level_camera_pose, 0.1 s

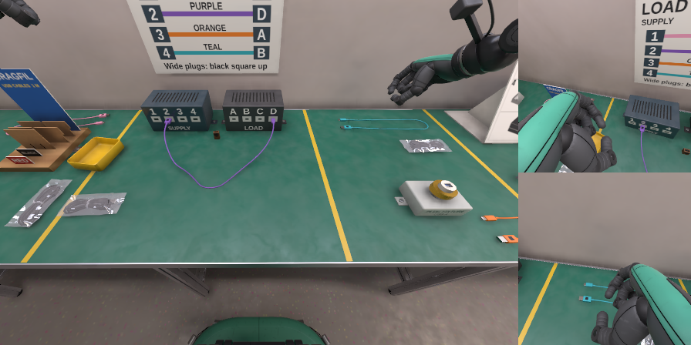R 338 239 458, -44 89 10, 25 2 97, 11, tips 17 29 106, 17 65 107, 6 43 74, -10 40 66, -21 39 60. L -336 68 355, 34 90 26, 63 -1 -78, 5, tips 17 -32 107, 18 -61 108, 6 -44 74, -10 -40 66, -22 -39 59. Base. Head 0 35. Camera 389, 0 76 65, 100 0 0
R585560365456589510525502597011t500500500i500500500m500500500r500500500l500500500 L416517339534590526563499422005t500500500i500500500m500500500r500500500l500500500 B500500500 E500500

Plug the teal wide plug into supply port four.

R585572372454589506514501599011t500499500l501500499 Lt501500500i500499500l501500500
